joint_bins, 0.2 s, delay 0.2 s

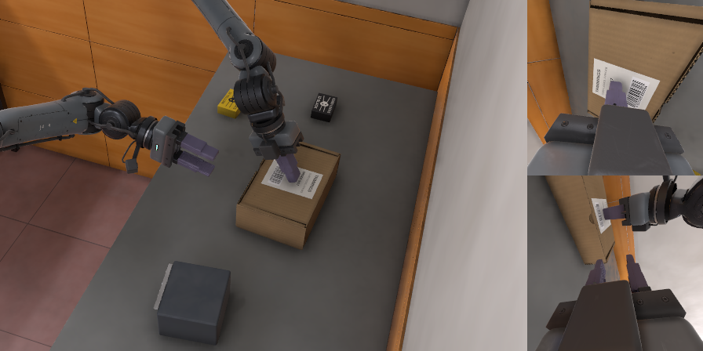R joints 7 10 -75 78 74 -14 -69, 455 -48 121, 98 -8 -17, 17 -1 98, 40. L joints 42 6 -58 58 -30 -55 -12, 623 10 87, 46 -3 -88, -88 8 -47, 0. Torso joints 548. Camera 787 -932 1092, -16 66 -73, 95 30 6

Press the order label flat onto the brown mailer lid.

128 128 128 128 128 128 128 109 121 133 125 141 130 123 132 0 128
